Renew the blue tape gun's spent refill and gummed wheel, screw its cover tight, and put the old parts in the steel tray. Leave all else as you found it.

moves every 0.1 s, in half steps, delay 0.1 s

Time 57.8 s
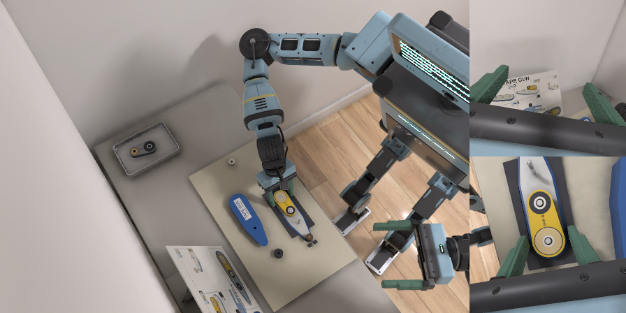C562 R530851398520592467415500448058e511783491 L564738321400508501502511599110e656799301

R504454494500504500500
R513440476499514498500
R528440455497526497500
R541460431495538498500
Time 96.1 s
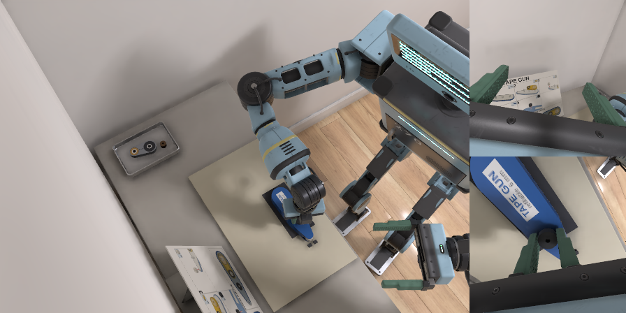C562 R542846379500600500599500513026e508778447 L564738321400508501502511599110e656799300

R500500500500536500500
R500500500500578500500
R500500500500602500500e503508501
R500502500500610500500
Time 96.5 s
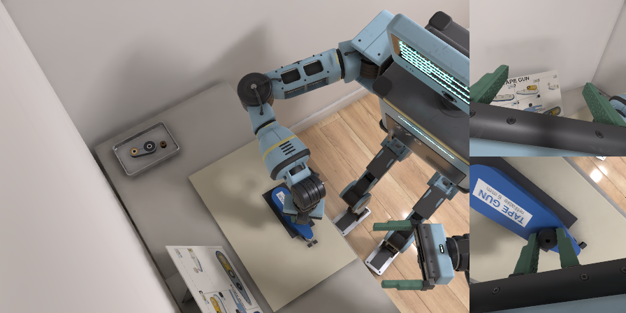C562 R542846379500600500594500467026e508780448 L564738321400508501502510599110e656799301

R500502500500610500500
R500502500500610500500
R501502502500610500500
R501502502500610500500
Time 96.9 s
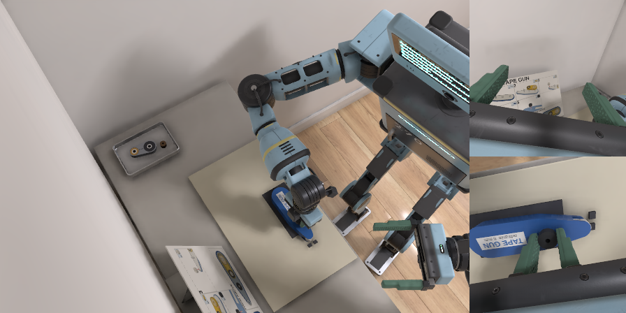C562 R542846379500600500549500413026e508782448 L564738321400508501502511599110e656799301

R501502502500610500500
R501502502500610500500e503512501
R501502502503612501500
R501502502503610501500
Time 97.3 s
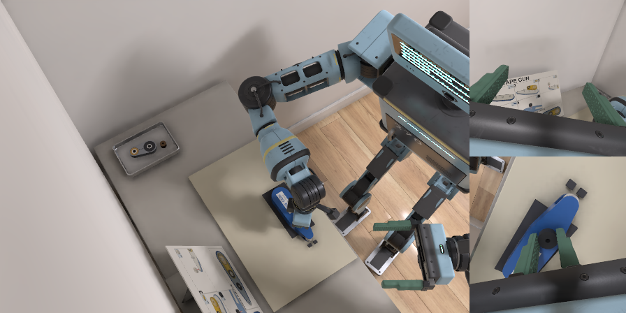C562 R542846379500600500470500405026e509785449 L564738321400508501502511599110e656799301

R501502502501610502500
R501502502500610500500
R501502502500610500500
R499502503501610502500
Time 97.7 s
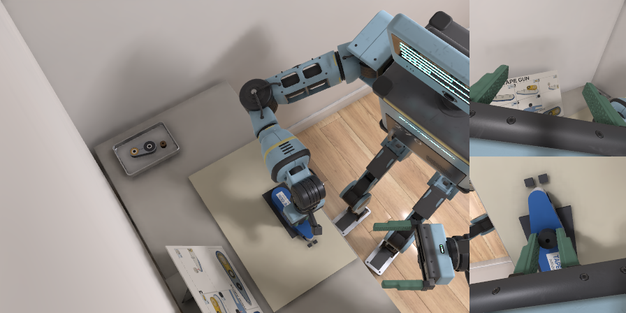C562 R542846379500600500406500466026e510790450 L564738321400508501502511599110e656799301

R501502502503610501500
R501504502502610499500
R501504502500610500500
R501504502501610502500e508518503
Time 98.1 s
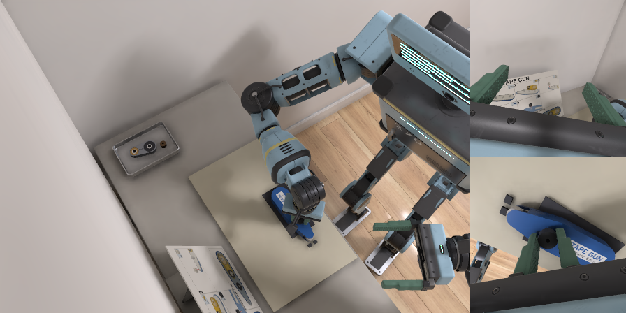C562 R541846379500600500407500536026e512794450 L564738321400508501502511599110e656799301

R501504502501610502500
R501504502503610501500
R501504502503610501500
R501504502501610502500
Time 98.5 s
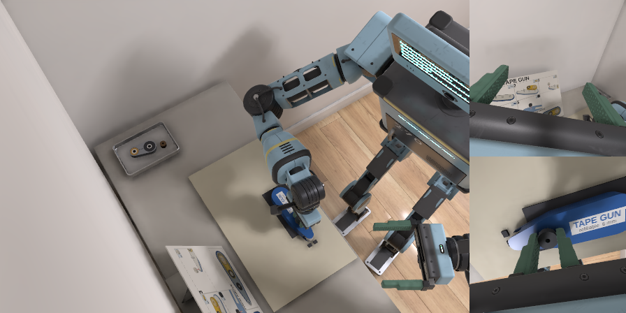C562 R541846379500600500462500593026e514798451 L564738321400508501502511599110e656799301

R503504501501610502500
R503504501503610501500
R503504501502610499500
R503504501503608501500
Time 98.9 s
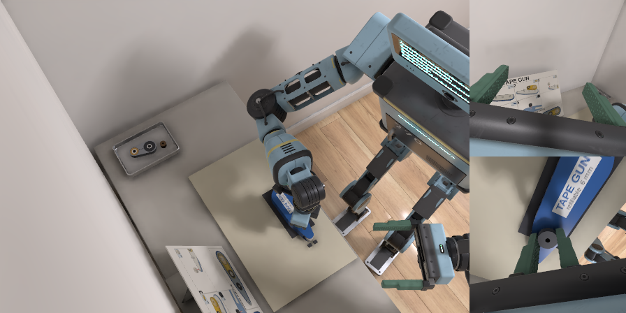C562 R541846379500600500542500591025e517804451 L564738321400508501502511599110e656799301

R503504503503574501500e508516499
R503504503502530499500
R503504503502506499500
hold
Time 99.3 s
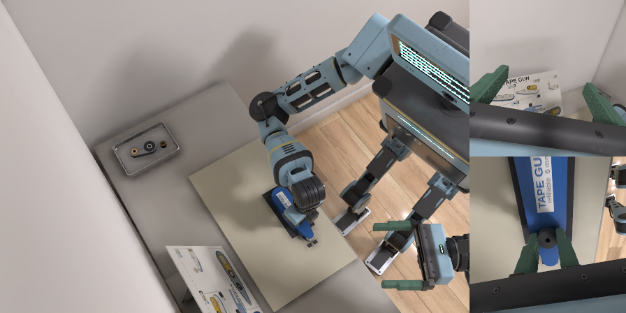C562 R541846379500600500577500564025e518807451 L564738321400508501502510599110e656799301

hold
R500500500500500500500
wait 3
R500500500500500500515
R500500500500500500513
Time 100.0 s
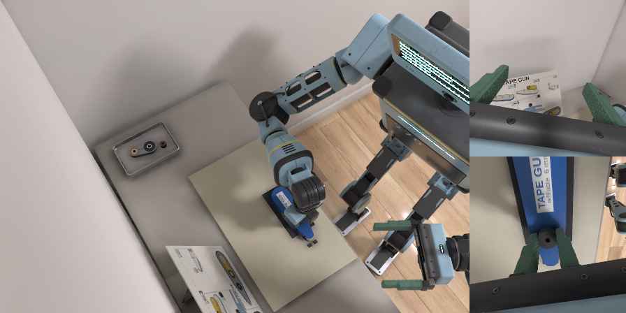C562 R541846379500600500577500564025e518807451 L564738321400508501502511599110e656799300

hold
hold
R500500500500498500500
R501500502502470499500
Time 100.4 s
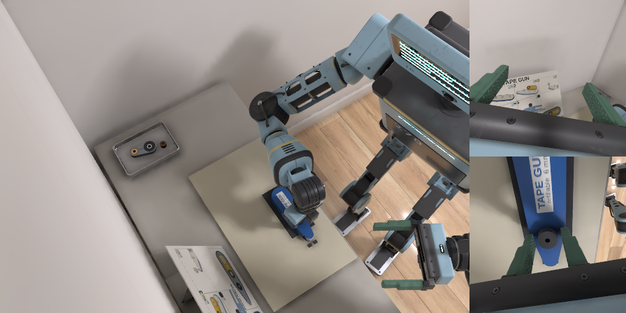C562 R541846379500600500577500564038e518807451 L564738321400508501502511599110e656799301

R501502502502426499500
R500504500499400498500
R500502500499392498500
R500500500499390498500
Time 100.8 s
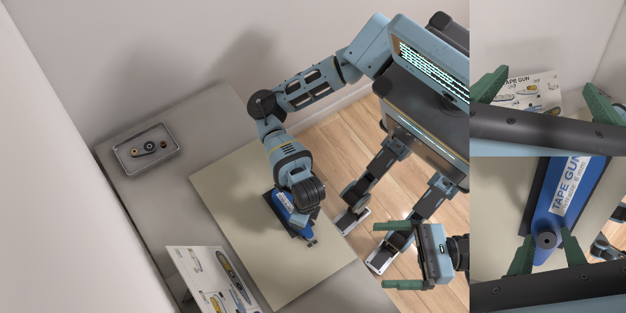C562 R542847379500600500532500595038e517805451 L564738321400508501502511599110e656799301

R500500500499390498500
R500500500500390500500
R500498500500390500500
R500498500499390498500
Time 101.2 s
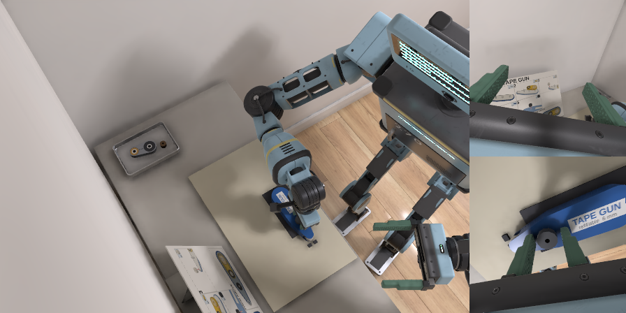C562 R542847379500600501453499588038e514799451 L564738321400508501502511599110e656799301

R500500500499390498500e487472499
R498500501499388498500
R498498501499388498500
R500498500499390498500
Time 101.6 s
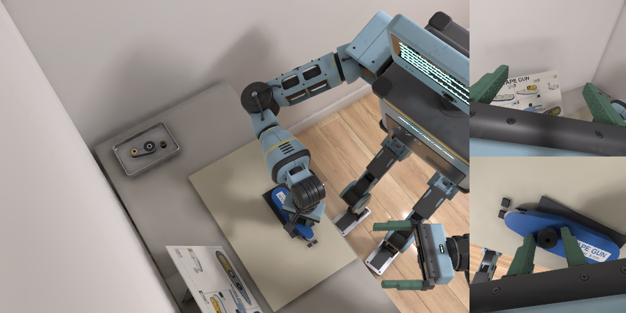C562 R542846379500600500403500525038e511794450 L564738321400508501502511599110e656799300

R500500500500390500500
R500500500500390500500
R499500498499390498500
R500500500499390498500e494476496
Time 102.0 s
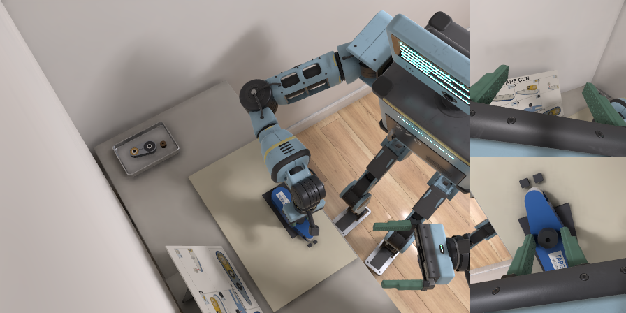C562 R542846379500600501415500447038e510790450 L564738321400508501502511599110e656799300

R500498500500390500500
R500498500500390500500
R500500500499390498500
R499500498499390498500
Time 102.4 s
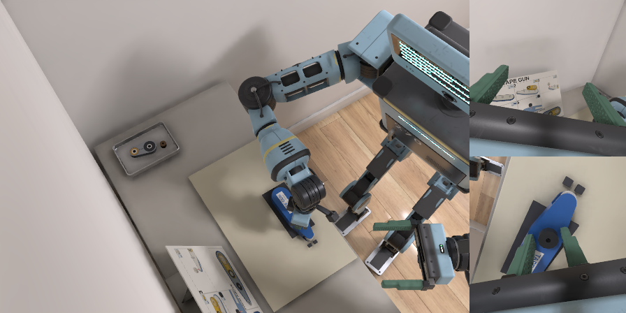C562 R542846379500600500481500402038e509786449 L564738321400508501502511599110e656799300

R500500500500390500500
R500500500500388500500
R500498500500388500500
R499500498500390500500e496478495
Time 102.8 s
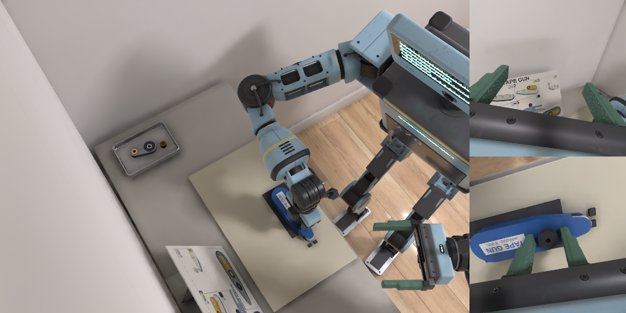C562 R542846379500600500567500426038e508782448 L564738321400508501502511599110e656799300

R500500500500390500500
R500500500502418499500
R500498500502462499500
hold
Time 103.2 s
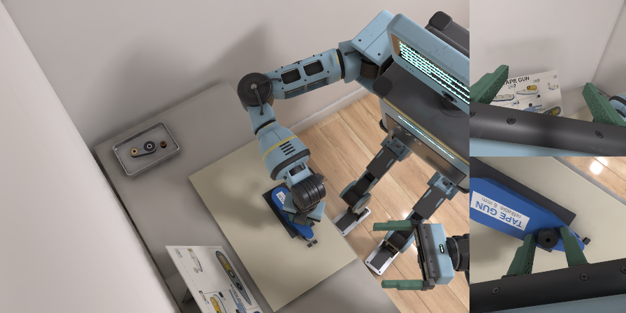C562 R542846379500600501596500474038e508779448 L564738321400508501502511599110e656799300

R500500500
R500500500500500500462
hold
hold
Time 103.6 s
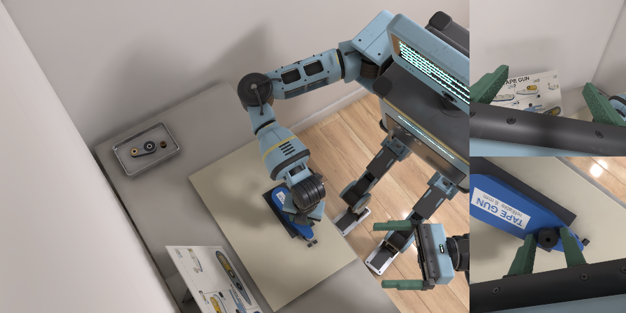C562 R542846379500600501597500475029e508779447 L564738321400508501502511599110e656799300

hold
R498500501500502500500
R498500501500530500500
R501502502500572500500
R501502502501600502500
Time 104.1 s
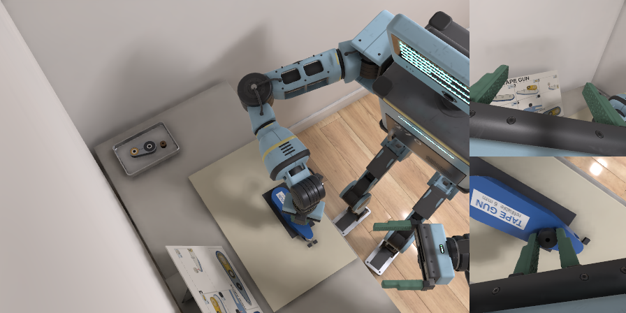C562 R542846379500600501594500467026e508779447 L564738321400508501502511599110e656799300

R501502502501608502500
R501502502500610500500
R501502502500610500500
R500502500501610502500
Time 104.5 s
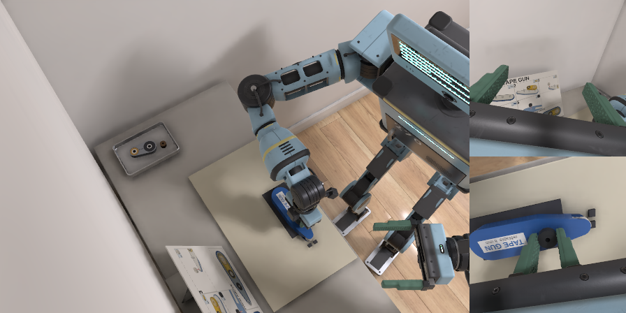C562 R542846379500600500545500410026e508783448 L564738321400508501502511599110e656799300

R500502500501612502500e503512501
R500502500501612502500
R501502502500610500500
R501502502500610500500
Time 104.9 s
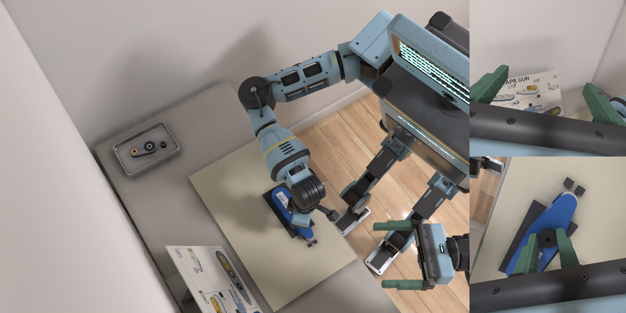C562 R542846379500600500465500407026e509786449 L564738321400508501502511599110e656799300

R500502500500610500500
R500502500501610502500
R501502502501612502500
R501502502501612502500
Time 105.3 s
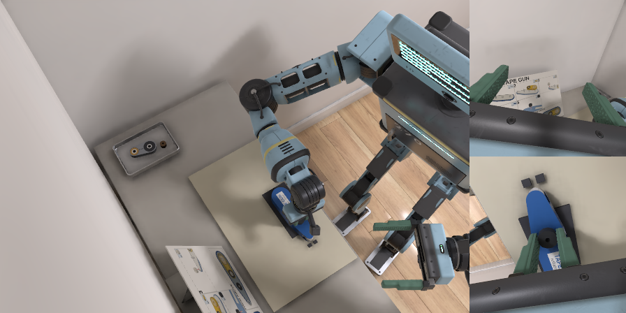C562 R542846379500600500408500462026e510790450 L564738321400508501502511599110e656799300

R501504502501610502500e507516501
R500504500501610502500
R501504502503610501500
R501504502502610499500
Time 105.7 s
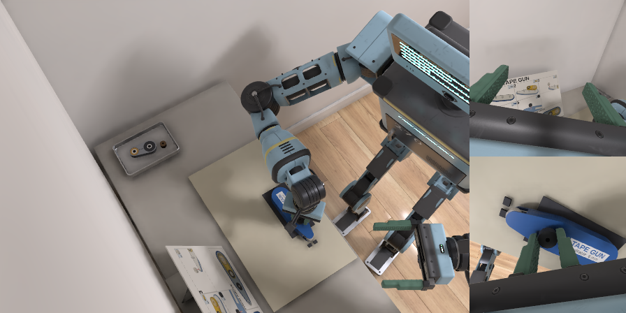C562 R542846379500600500409500542026e512794450 L564738321400507501502511599110e656798301

R501504502501610502500
R501504502501612502500
R501504502503612501500
R501504502502610499500
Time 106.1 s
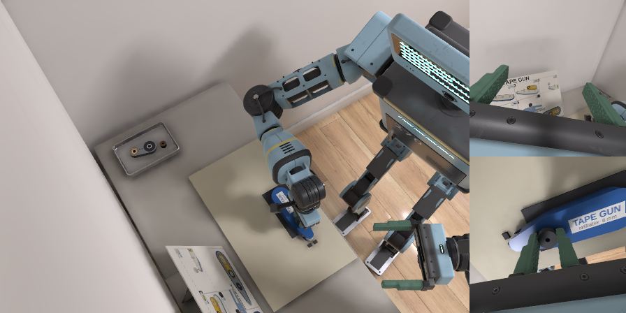C562 R542846379500600500469500595026e514799451 L564738321400508501502511599110e656799301

R501504502503610501500
R501504502503610501500
R501504502501610502500e513524501
R502504504500582500500
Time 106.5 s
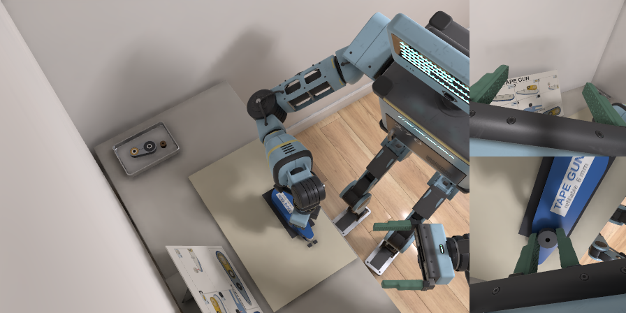C562 R541846379500600500548500588026e517805451 L564738321400508501502511599110e656799301

R502504504502538499500
hold
hold
R500500500500500500500
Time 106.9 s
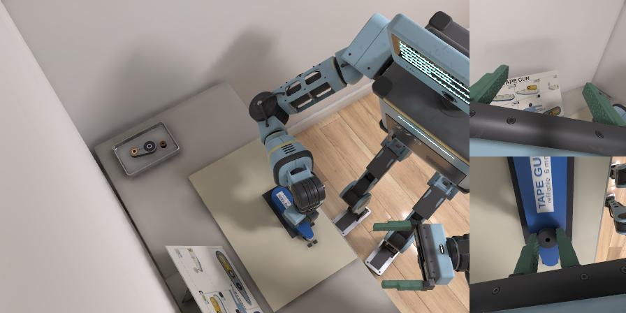C562 R541846379500600500577500564026e518807451 L564738320400508501502510599110e656799300

hold
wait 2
R500500500500498500514
R500500500500500500512
R500500500500500500500
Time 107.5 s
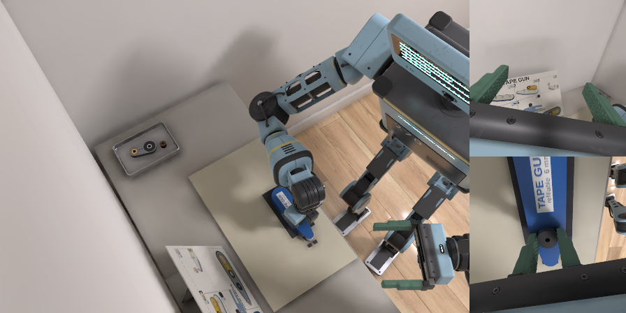C562 R541846379500600500577500564035e518807451 L564738321400508501502511599110e656799301

hold
R500500500500494500500
R501502502500456500500
R501502502500414500500
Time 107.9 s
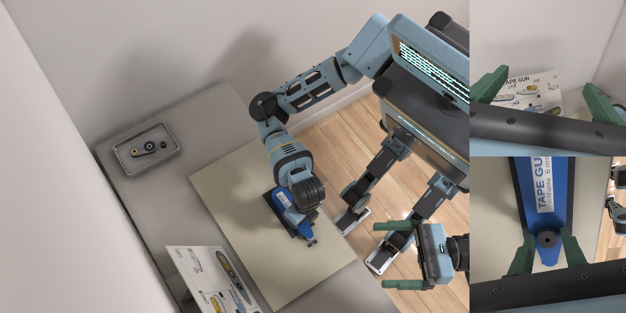C562 R541846379500600500568500573038e518806451 L564738321400508501502511599110e656799301

R501502502499390498500
R500502500499386498500
R500500500500386500500
R500498500500386500500
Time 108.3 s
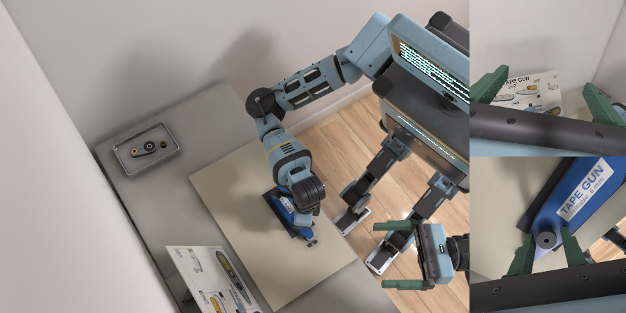C562 R542847379500600500503500600038e515803451 L564738321400508501502511599110e656799301

R500500500501386497500
R498500501501386497500
R497500499499384498500e486470498
R500500500499384498500
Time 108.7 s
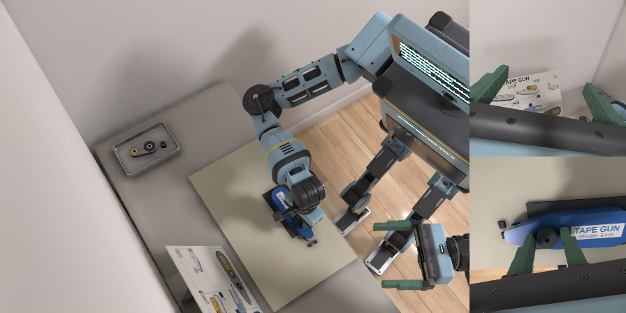C562 R541847379500600501420500560038e512796450 L564738321400508501502511599110e656799300

R500498500499386498500
R500498500499386498500
R500500500499386498500
R500500500499386498500
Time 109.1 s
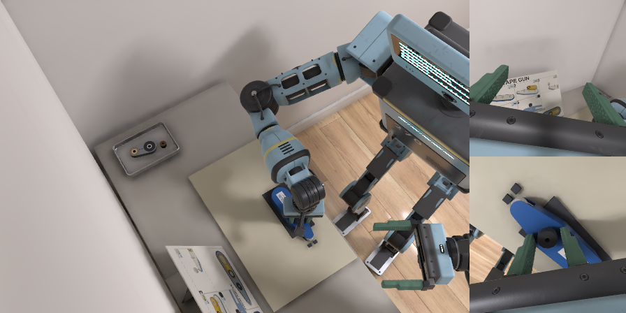C562 R542847379500600501401500489038e511792450 L564738321400508501502511599110e656799300

R499500498500386500500
R500500500500384500500e494476496
R500500500499384498500
R500498500499386498500
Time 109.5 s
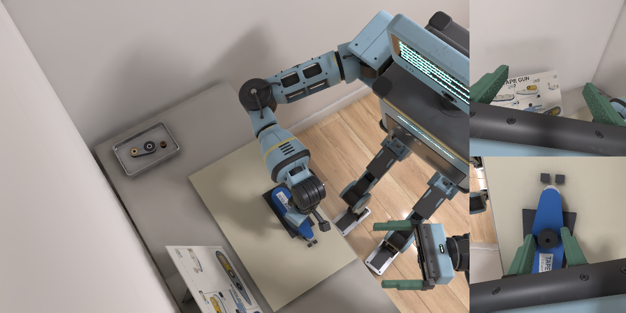C562 R542846379500600501452500412038e509787449 L564738321400507501502511599110e656799301

R500500500499386498500
R499500498500386500500
R500500500500386500500
R500500500500390500500e496478495
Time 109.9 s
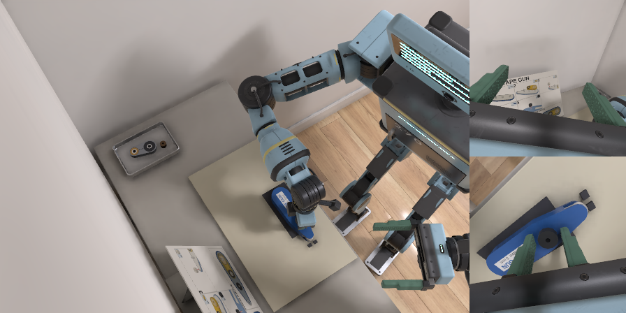C562 R542847379500600500523500403038e509784449 L564738321400508501502511599110e656799301

R500500500499428498500
R500500500502472499500
hold
R500500500500500500500
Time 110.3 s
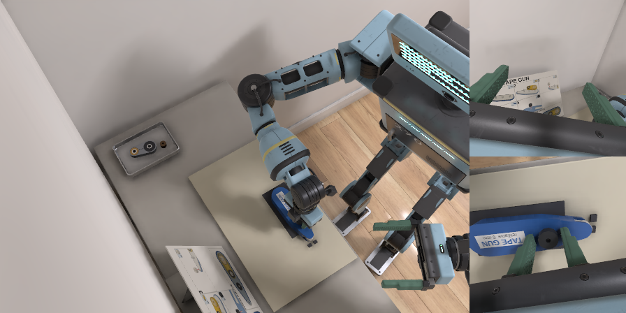C562 R542847379500600501562501422038e508781448 L564738321400508501502511599110e656799301

R500500500500500500462
hold
hold
hold
